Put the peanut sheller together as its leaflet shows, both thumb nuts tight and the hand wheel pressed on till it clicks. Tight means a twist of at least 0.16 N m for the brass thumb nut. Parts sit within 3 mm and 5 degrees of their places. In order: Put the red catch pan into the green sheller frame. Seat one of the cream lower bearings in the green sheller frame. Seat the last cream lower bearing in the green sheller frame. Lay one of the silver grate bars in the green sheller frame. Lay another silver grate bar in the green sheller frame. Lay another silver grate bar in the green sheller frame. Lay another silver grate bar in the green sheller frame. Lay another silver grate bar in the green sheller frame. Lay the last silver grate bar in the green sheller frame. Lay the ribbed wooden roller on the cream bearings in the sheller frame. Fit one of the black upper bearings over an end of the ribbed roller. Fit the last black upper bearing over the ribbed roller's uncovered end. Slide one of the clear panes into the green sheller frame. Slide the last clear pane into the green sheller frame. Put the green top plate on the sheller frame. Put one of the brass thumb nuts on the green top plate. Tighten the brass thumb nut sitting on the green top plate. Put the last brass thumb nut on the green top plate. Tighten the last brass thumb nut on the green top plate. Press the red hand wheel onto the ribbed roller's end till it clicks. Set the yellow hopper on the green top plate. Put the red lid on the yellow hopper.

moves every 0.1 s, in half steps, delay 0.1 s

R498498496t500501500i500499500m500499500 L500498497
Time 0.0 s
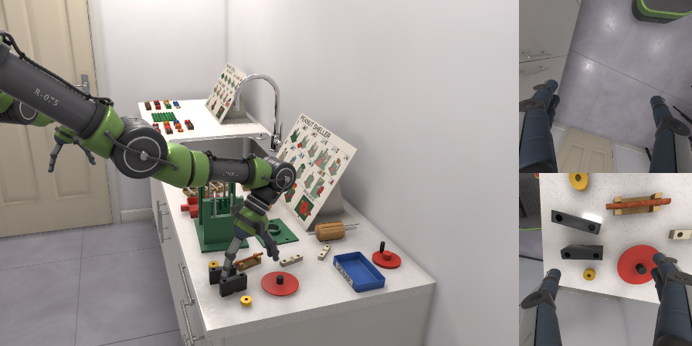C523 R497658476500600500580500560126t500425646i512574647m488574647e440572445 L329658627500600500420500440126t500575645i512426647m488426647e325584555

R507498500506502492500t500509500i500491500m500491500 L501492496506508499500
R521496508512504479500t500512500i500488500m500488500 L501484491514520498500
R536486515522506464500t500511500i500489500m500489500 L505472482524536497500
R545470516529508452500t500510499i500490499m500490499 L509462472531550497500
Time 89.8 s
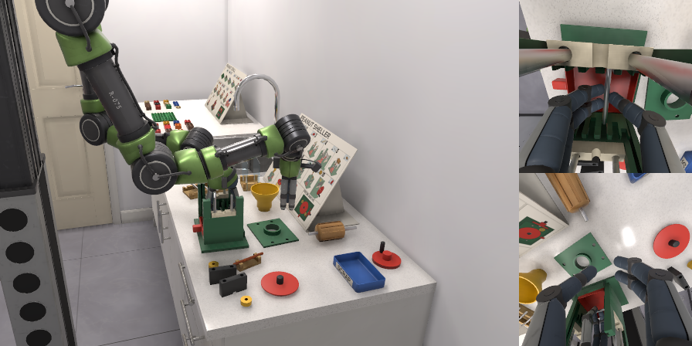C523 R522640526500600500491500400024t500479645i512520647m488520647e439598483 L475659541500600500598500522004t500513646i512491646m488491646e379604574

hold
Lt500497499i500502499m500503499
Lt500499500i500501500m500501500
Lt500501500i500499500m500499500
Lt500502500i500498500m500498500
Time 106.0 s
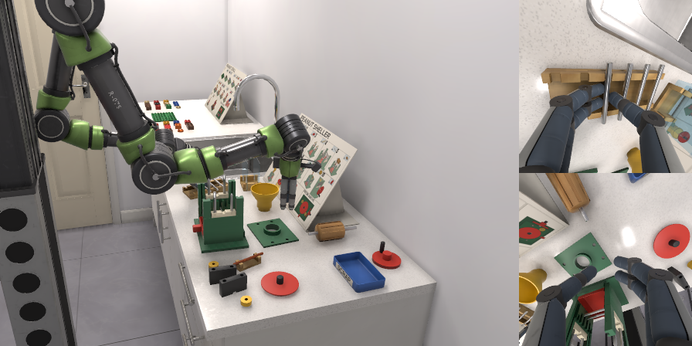C523 R522640526500600500491500400024t500479645i512520647m488520647e439598483 L452671615528594518580466550006t500513646i512491647m488490648e344599567

hold
Li500503498
L498496499
L498492499
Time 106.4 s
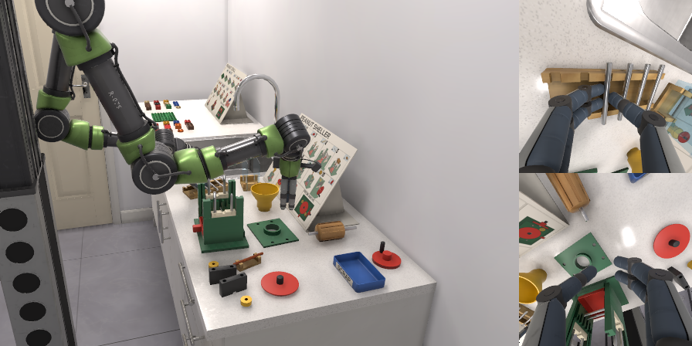C523 R522640526500600500491500400024t500479645i512520647m488520647e439598483 L452671615528594518580466550004t500512645i512490646m488491647e344599567

L498488499i500504499
L498482499
L498476499
L502460492498502506500
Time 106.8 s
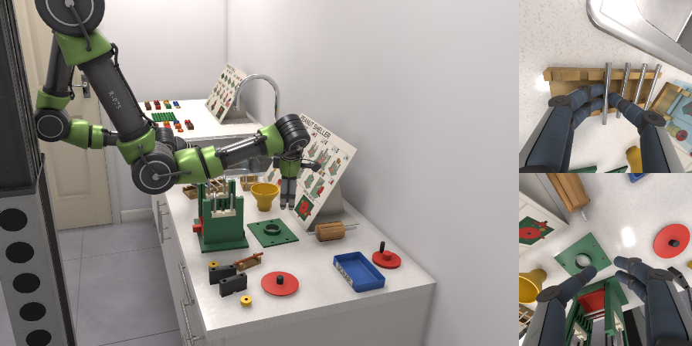C523 R522640526500600500491500400024t500479645i512520647m488520647e439598483 L452668615528594518580466550004t500512645i512490647m488491647e344599567

L506442481496504513500
L520420456492508525500
L530406430490510534500
L539400405488512538500
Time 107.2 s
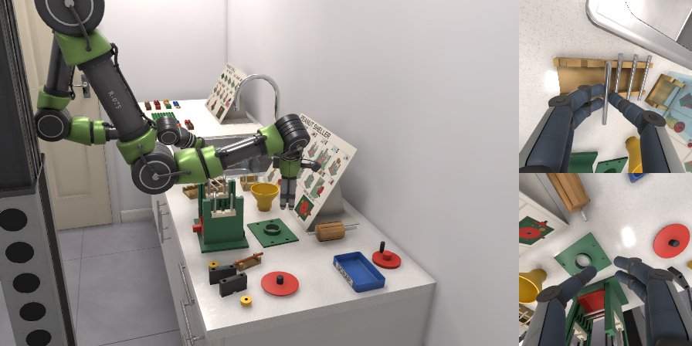C523 R522640526500600500491500400024t500479645i512520647m488520647e439598483 L454657610518597515584477548004t500512645i512490647m488491647e346600570

L544400390486512540500
L547402380486512540500
L548406377485512537500
L549412373485512537500
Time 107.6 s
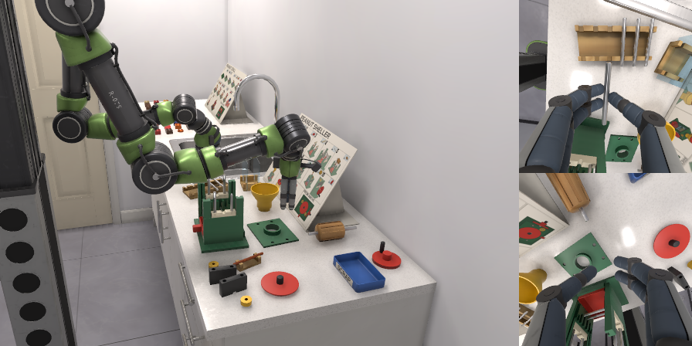C523 R522640526500600500491500400024t500479645i512520647m488520647e439598483 L461642591498600507590499543004t500512645i512490647m488491647e362604577

L550418369482510538500
L551424365482510538500
L554430364481512540500
L555444360479512542500
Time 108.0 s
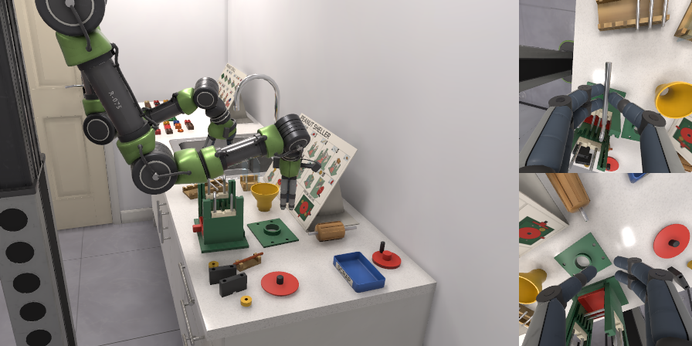C523 R522640526500600500491500400024t500479645i512520647m488520647e439599483 L469629570477597499590522537004t500512645i512490647m488491647e387603575

L557462361478514544500
L553502368476512545500
L546542384477512543500
L530574421479508533500
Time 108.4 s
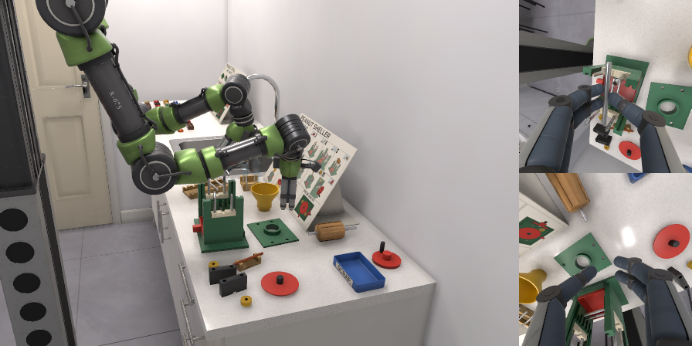C523 R522640526500600500491500400024t500479645i512520647m488520647e439599483 L478628548453588490584548526004t500512645i512490647m488491647e409596568

L515588458485504521500
L505590485491502510500
L499580498
L498554501
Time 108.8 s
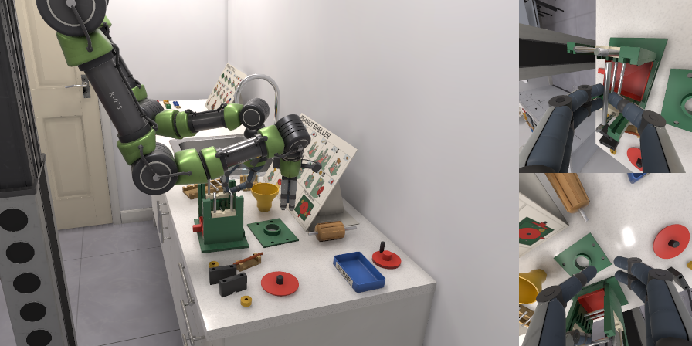C523 R522640526500600500491500400024t500479645i512520647m488520647e439599483 L480642542444581486579558520004t500512645i512490647m488491647e414594567

hold
hold
hold
hold
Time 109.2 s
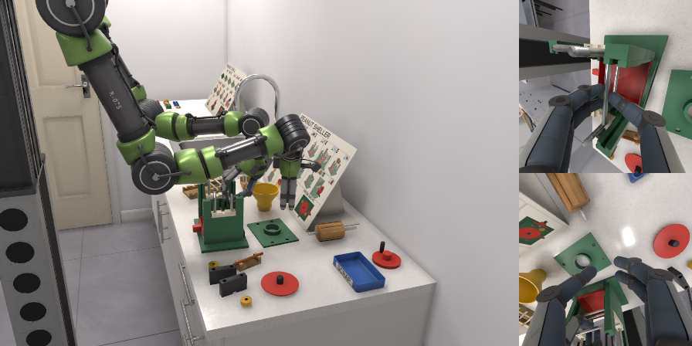C523 R522640526500600500491500400024t500479645i512520647m488520647e439599483 L480645542444582486579558520004t500512645i512490647m488491647e413594567

hold
hold
Li500505498m500504499
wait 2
L495506503508502502500
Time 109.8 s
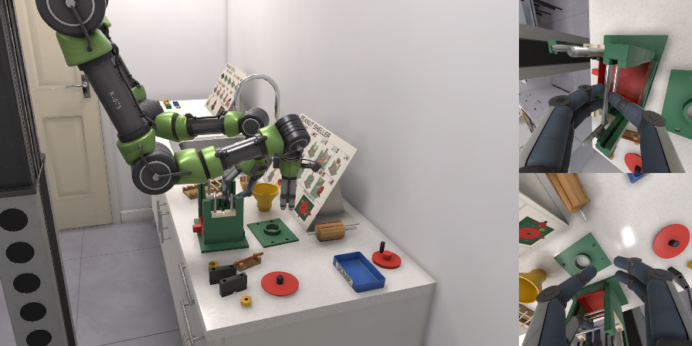C523 R522640526500600500491500400024t500479645i512520647m488520647e439599483 L480645542444582486579558520004t500512645i512490647m488491647e413594567

L494516505515504505500
L495520503517504505500
L496520501515504505500
L496518501
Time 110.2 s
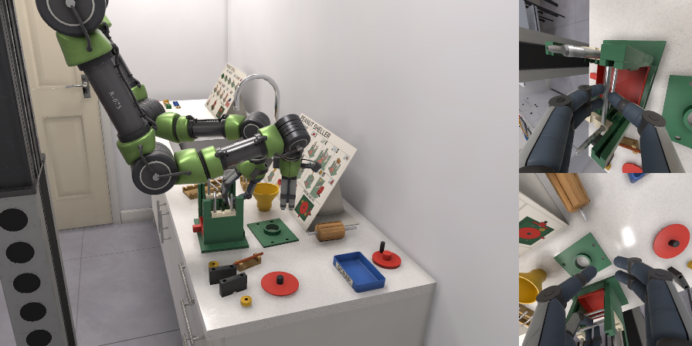C523 R522640526500600500491500400024t500479645i512520647m488520647e439599483 L480648543442581494578558523004t500512645i512490647m488491647e415593566

L498518501
L499514498
L499514496
L499514496495500496500
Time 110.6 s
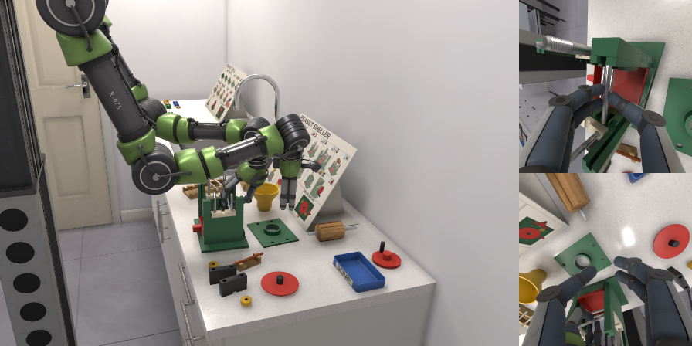C523 R522640526500600500491500400024t500479645i512520647m488520647e439599483 L480651543441581496578558524004t500512645i512490647m488491647e416593565

L498516499489500495500
L495518503485498495500
L496520505483498495500
L496524505
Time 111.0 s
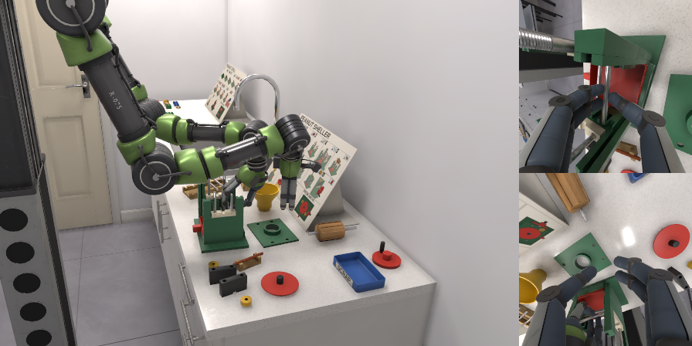C523 R522640526500600500491500400024t500479645i512520647m488520647e439599483 L480654542443581490579558520004t500512645i512490647m488491647e414594567

L497526503
L496520501
hold
hold
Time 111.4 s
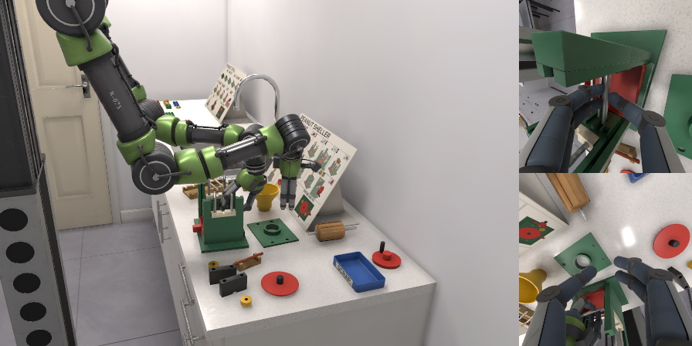C523 R522640526500600500491500400024t500479645i512520647m488520647e439599483 L480658543444582487579558519004t500512645i512490647m488491647e413594567

L498500501
hold
hold
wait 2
L498500501500502500500t500498499i500502499m500502499
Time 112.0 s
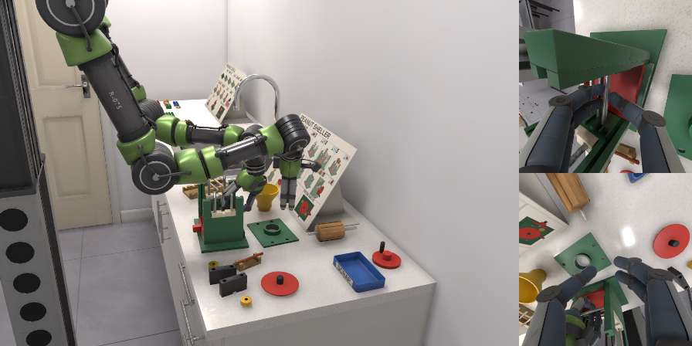C523 R522640526500600500491500400024t500479645i512520647m488520647e439599483 L480658543444582487580558519004t500512645i512490647m488491647e413594567

Lt500501500i500501500m500501500
Lt500502500i500498500m500499500
Lt500503500i500497500m500497500
Lt500504500i500496500m500495500
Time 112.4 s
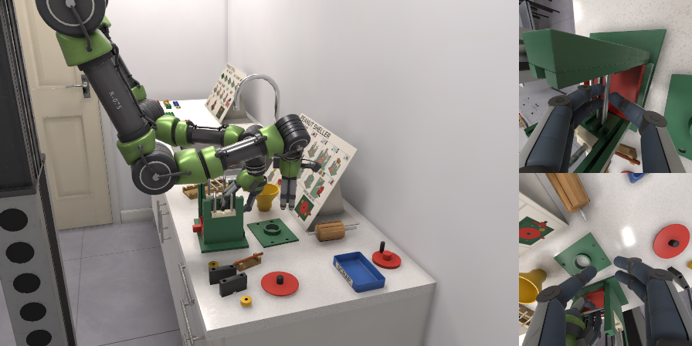C523 R522640526500600500491500400024t500479645i512520647m488520647e439599483 L480658543444582488580558518008t500514645i512489647m488490647e413594567

L498496499i500496500
L498478499t500501500i500497500m500495500
L498456499
L498430501
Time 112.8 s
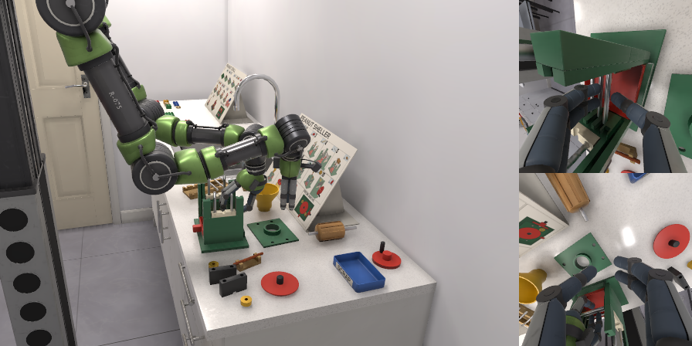C523 R522640526500600500491500400024t500479645i512520647m488520647e439599483 L480655543444582488580558518015t500516645i512485647m488485647e413594567

L495412503501500498500m500500499
L493386508502498492500
L490370520508496488500
L482366545513494479500
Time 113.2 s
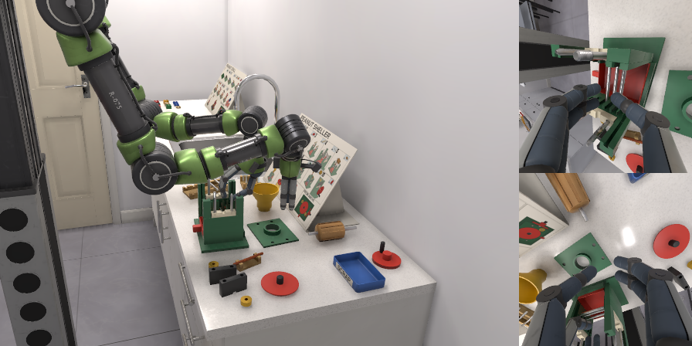C523 R522640526500600500491500400024t500479645i512520647m488520647e439599483 L480639544447584488582554520015t500516645i512485647m488485646e411595568

L474376573517492472500
L464410606519488466500
L454446630520486462500
L450486644520486460500
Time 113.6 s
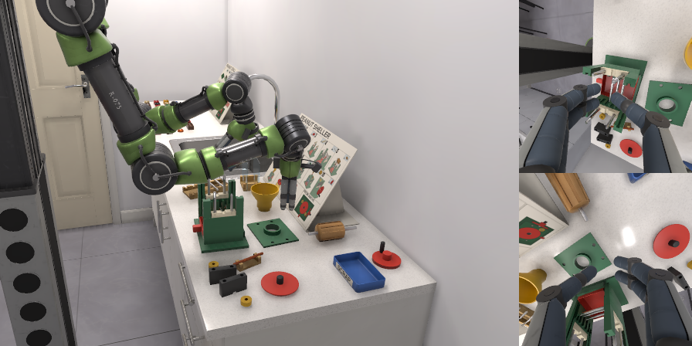C523 R522640525499600500491500400024t500479645i512520647m488520647e439599483 L475622558464593494589536530015t500516645i512485647m488485646e402599572

L451514648520488460500m500500501
L452538646520488462500
L453552642520488462500
L454566637517488463500
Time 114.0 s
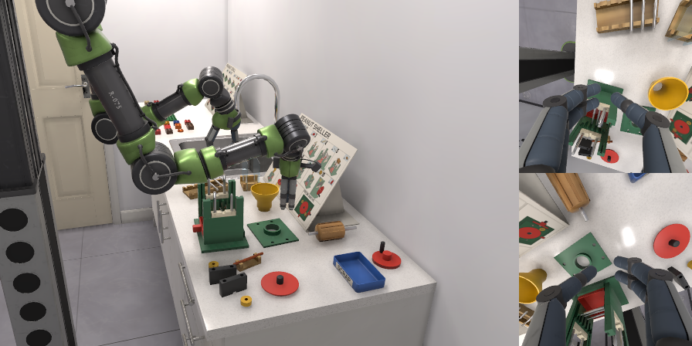C523 R522640526500600500491500400024t500479645i512520647m488520647e439599483 L469627583486599502591512539015t500516645i512485647m488484647e381604577

L456576633517488463500
L457588627515488463500
L459596621516488461500
L460604611514488460500
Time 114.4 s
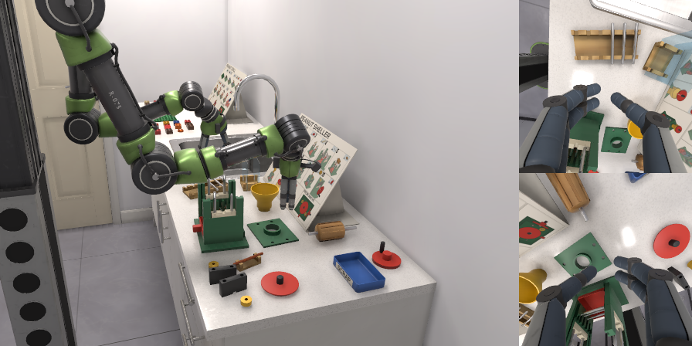C523 R522640526500600500491500400024t500479645i512520647m488520647e439599483 L463640604506599510589490545015t500516645i512485647m488485647e360603575

L464608598514488462500
L471602575510488466500
L479590550509490469500
L486560527
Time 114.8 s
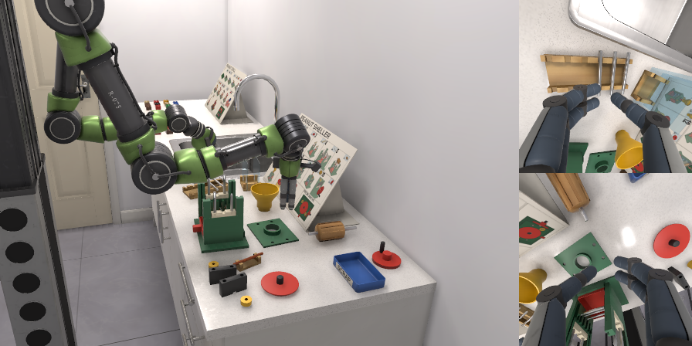C523 R522640526500600500491500400024t500479645i512520647m488520647e439598483 L459655617522596516582473549014t500516645i512485647m488485647e351601570

hold
hold
hold
L498502499501500498500
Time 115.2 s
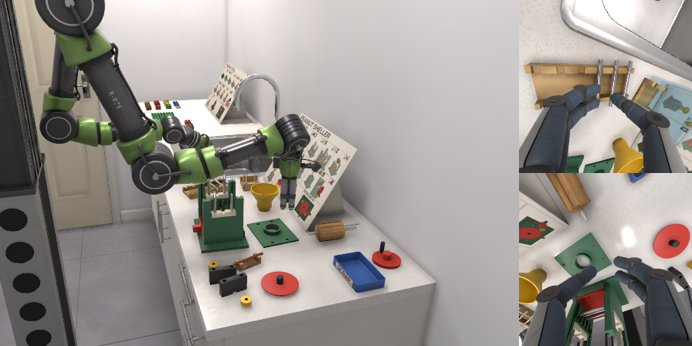C523 R522640526500600500491500400024t500479645i512520647m488520647e439598483 L458660620528594518580466550015t500516645i512485647m488485647e349601568

hold
hold
hold
L498522499
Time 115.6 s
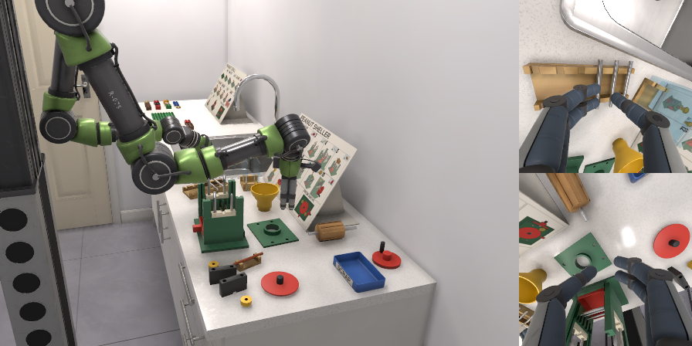C523 R522640526500600500491500400024t500479645i512520647m488520647e439598483 L458661620529594518579466550015t500516645i512485647m488485647e349601568

L499544498
L499556498
L501552498
L498534499
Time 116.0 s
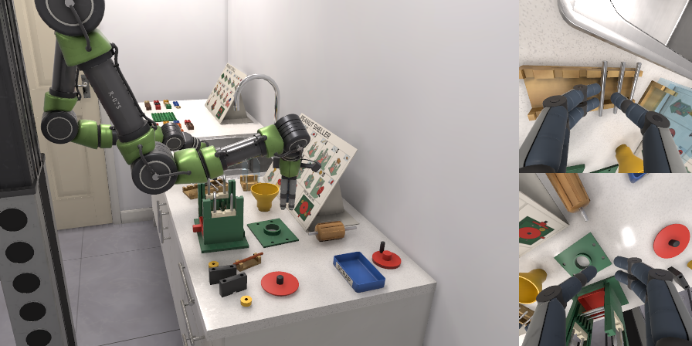C523 R522640526500600500491500400024t500479645i512520647m488520647e439598483 L458668619529594518579466550015t500516645i512485647m488485647e350601568

L498518499
hold
hold
hold
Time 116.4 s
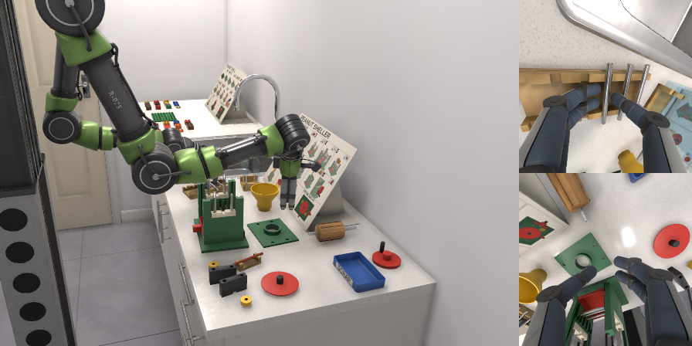C523 R522640526500600500491500400024t500479645i512520647m488520647e439598483 L458671619529594518579466550014t500516645i512485647m488485647e351601568

hold
Lm500499499
L501500498
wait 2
Lm500500501
hold
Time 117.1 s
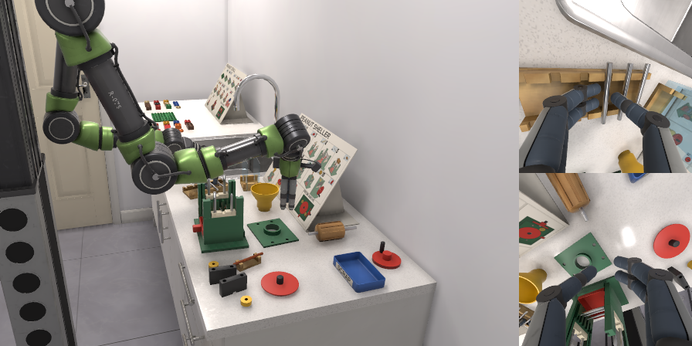C523 R522640526500600500491500400024t500479645i512520647m488520647e439598483 L458671619529594518579466550015t500516645i512485647m488484647e351601569

Li500499500
hold
Lt500496500i500505500m500505500
hold
Lt500496500i500505500m500505500
L498498501t500495500i500506500m500506500
Lt500498500i500506500m500505500
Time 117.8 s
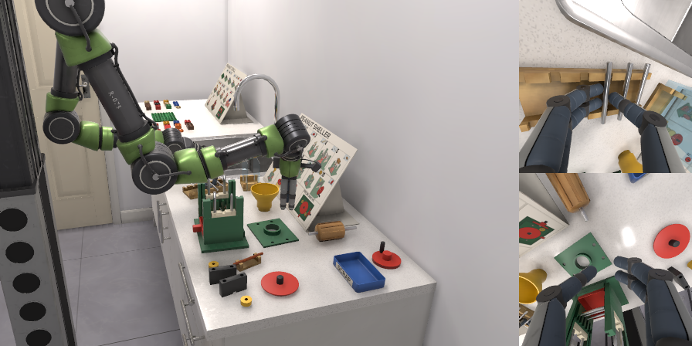C523 R522640526500600500491500400024t500479645i512520647m488520647e439598483 L458671619529594518579466550007t500513645i512489647m488489647e351601569

Li500502499m500502499
Lt500495498i500503498m500503498
Lt500494497
Lt500493497i500505498m500505498
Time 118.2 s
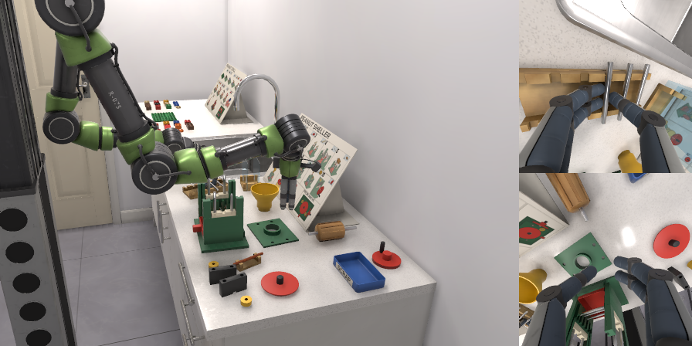C523 R522640526500600500491500400024t500479645i512520647m488520647e439598483 L458671619529594518579466550005t500512646i512490647m488490647e351601569

Lt500494498
L498494499
L498490499
L498484499
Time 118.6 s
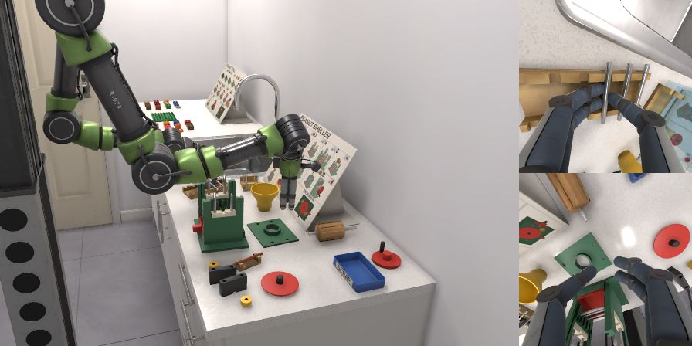C523 R522640526500600500491500400024t500479645i512520647m488520647e439598483 L458670619529594518579466550004t500511645i512490647m488490647e351601569

L498480499
L498468493501502498500
L498452485501504498500
L501430463502508494500
